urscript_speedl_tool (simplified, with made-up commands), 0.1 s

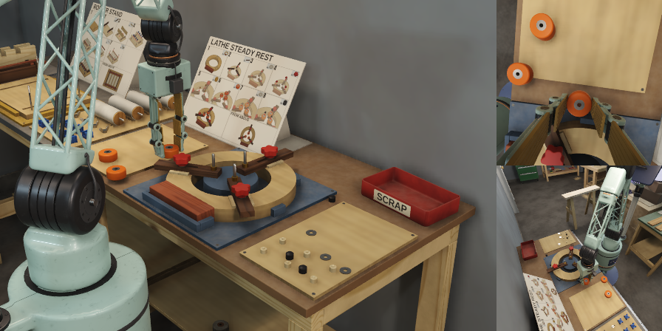R -226 764 1746, 0 100 0, 74 0 67, 52. Camera 827, 0 43 90, 100 1 0

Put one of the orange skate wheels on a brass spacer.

speedl(in_tool([-0.010, -0.007, -0.016, 0.00, 0.00, 0.00]), a=5)
rq_move(192)
